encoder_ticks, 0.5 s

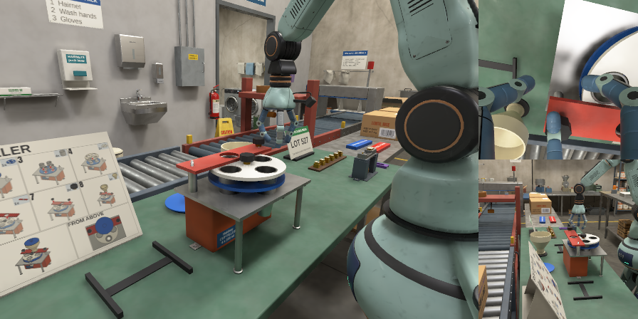R joints 31 11 119 4 46 -88, 340 -204 245, 0 0 -100, 57 82 0, 55, tips 0 -39 147, 34 19 147, -28 9 144. Torso joints 311. Base. Camera 101 548 426, 41 -86 -30, -90 -44 2
2400,2170,3405,2088,2568,1042,55,0,-39,147,34,19,147,-28,9,144,311,0,0,2048

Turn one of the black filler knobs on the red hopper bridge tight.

2367,2205,3354,2085,2585,1074,65,0,-39,147,34,19,147,-36,27,147,311,0,0,2048
